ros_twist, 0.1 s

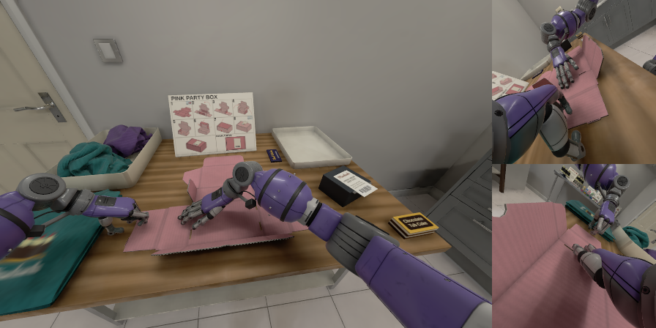R 536 47 -21, 2 4 -100, 0 100 4, 32, tips 55 104 74, 27 144 93, 4 158 96, -18 147 95. L 523 293 10, 2 -7 -100, -24 97 -7, 22, tips 17 -21 107, 17 -73 108, 6 -43 75, -10 -40 66. Base. Camera 190 -12 462, 80 -11 -59, -13 -99 0

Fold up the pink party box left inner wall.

right_twist: {linear: {x: 0.000, y: 0.006, z: -0.011}, angular: {x: 0.00, y: 0.00, z: 0.00}}
right_gripper: {position: 0.017}
right_thumb: {thumb_x: 0.000, thumb_y: 0.000, thumb_z: 0.000}
right_index: {index_x: 0.000, index_y: -0.005, index_z: 0.019}
right_middle: {middle_x: 0.000, middle_y: -0.031, middle_z: 0.020}
right_ring: {ring_x: 0.000, ring_y: 0.000, ring_z: 0.000}
left_twist: {linear: {x: 0.025, y: -0.043, z: -0.030}, angular: {x: 0.00, y: 0.00, z: 0.00}}
left_gripper: {position: 0.022}
left_thumb: {thumb_x: 0.000, thumb_y: 0.000, thumb_z: 0.000}
left_index: {index_x: 0.000, index_y: 0.000, index_z: 0.000}
left_middle: {middle_x: 0.000, middle_y: 0.000, middle_z: 0.000}
left_ring: {ring_x: 0.000, ring_y: 0.000, ring_z: 0.000}
cmd_vel: {linear: {x: 0.000, y: 0.000}, angular: {z: 0.00}}
